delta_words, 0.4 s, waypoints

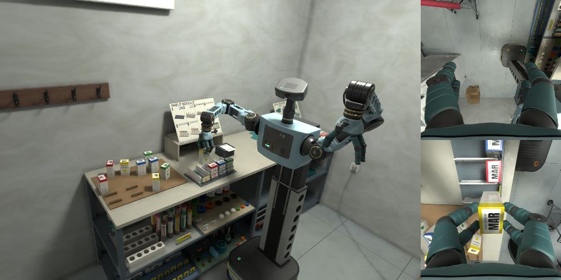R 12 731 1489, 0 100 0, 66 0 -75, 35, tips 19 -25 130, 19 26 131, -19 26 131, -19 -25 131. L 498 386 830, 0 100 0, -61 0 79, 112, tips 19 66 131, 19 -66 131, -19 -66 131, -19 66 131. Base. Camera 969, 3 40 91, 100 -6 0

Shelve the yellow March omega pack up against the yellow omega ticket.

R left 4 down 1 near 3 tipaway 0 close 14t500513496i500478492m500478492r500522493 L left 5 down 1 near 4 tipaway 0 B501500500
